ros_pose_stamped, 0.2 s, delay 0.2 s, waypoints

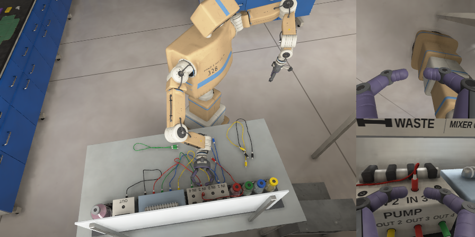R 403 -574 136, 61 -78 -12, -79 -61 -3, 22, tips 0 -20 130, 0 19 130. L 337 294 172, -13 -3 -99, 24 -97 0, 21, tips 0 19 130, 0 -19 131. Base. Camera 607 -859 1312, -41 38 -83, 77 64 -9
right_pose: {position: {x: 0.4033, y: -0.5744, z: 0.1362}, orientation: {x: 0.670, y: -0.337, z: 0.599, w: 0.282}}
right_gripper: {position: 0.0223}
right_thumb: {thumb_x: 0.0000, thumb_y: -0.0197, thumb_z: 0.1295}
right_index: {index_x: 0.0000, index_y: 0.0192, index_z: 0.1301}
left_pose: {position: {x: 0.3369, y: 0.2937, z: 0.1718}, orientation: {x: 0.990, y: 0.120, z: -0.067, w: 0.009}}
left_gripper: {position: 0.0214}
left_thumb: {thumb_x: 0.0000, thumb_y: 0.0194, thumb_z: 0.1302}
left_index: {index_x: 0.0000, index_y: -0.0186, index_z: 0.1306}
base: {forward: 0.0000, left: 0.0000, turn_left: 0.000}

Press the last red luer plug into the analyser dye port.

right_pose: {position: {x: 0.3746, y: -0.5384, z: 0.1484}, orientation: {x: 0.702, y: -0.328, z: 0.576, w: 0.262}}
right_gripper: {position: 0.0227}
right_thumb: {thumb_x: 0.0000, thumb_y: -0.0196, thumb_z: 0.1295}
right_index: {index_x: 0.0000, index_y: 0.0191, index_z: 0.1302}
left_pose: {position: {x: 0.3369, y: 0.2938, z: 0.1718}, orientation: {x: 0.990, y: 0.120, z: -0.067, w: 0.009}}
left_gripper: {position: 0.0216}
left_thumb: {thumb_x: 0.0000, thumb_y: 0.0196, thumb_z: 0.1303}
left_index: {index_x: 0.0000, index_y: -0.0189, index_z: 0.1308}
